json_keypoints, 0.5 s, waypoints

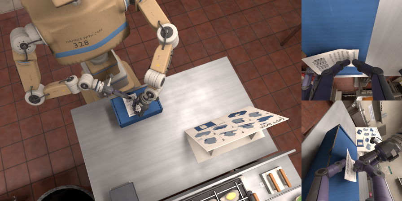R 379 28 936, 65 68 -34, 52 -7 85, 19, tips 0 -20 146, 0 16 146. L 460 24 916, -6 -43 -90, 99 -13 0, 3, tips 0 9 145, 0 -11 146. Base. Camera 782 -81 2081, -27 17 -95, 50 87 1
{"right": {"points": [301.4, -53.6, 976.6, 369.0, 29.7, 919.4, 389.3, 26.8, 952.5], "thumb": [0.0, -19.6, 145.5], "index": [0.0, 15.9, 145.9]}, "left": {"points": [466.6, 75.5, 1024.0, 471.3, 22.7, 915.8, 448.4, 25.8, 915.7], "thumb": [0.0, 8.6, 144.7], "index": [0.0, -11.1, 146.2]}, "base": [0.0, 0.0, 0.000]}

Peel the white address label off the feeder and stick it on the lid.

{"right": {"points": [295.0, -52.1, 977.3, 361.6, 31.7, 919.2, 383.3, 28.6, 954.5], "thumb": [0.0, -21.1, 146.3], "index": [0.0, 16.7, 146.9]}, "left": {"points": [465.6, 75.9, 1014.3, 473.0, 23.5, 905.6, 443.6, 27.5, 905.8], "thumb": [0.0, 16.4, 148.7], "index": [0.0, -9.8, 146.6]}, "base": [-0.1, 0.0, 0.000]}
